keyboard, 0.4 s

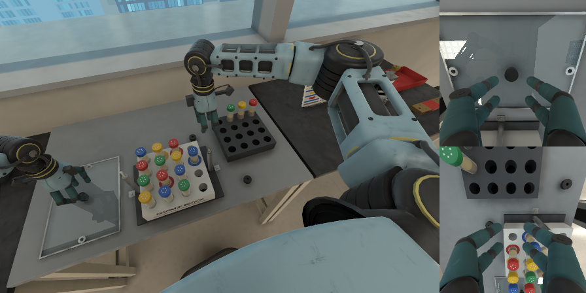R -45 435 417, 0 100 0, 34 0 -94, 34, tips 18 -25 131, 19 25 131, -19 24 131, -19 -25 131. L -453 542 222, 0 100 0, -32 0 95, 43, tips 19 29 131, 19 -30 131, -19 -30 131, -19 30 131. Base. Camera 610, 0 81 59, 100 0 0

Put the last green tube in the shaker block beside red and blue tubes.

R> d48 f14 w78
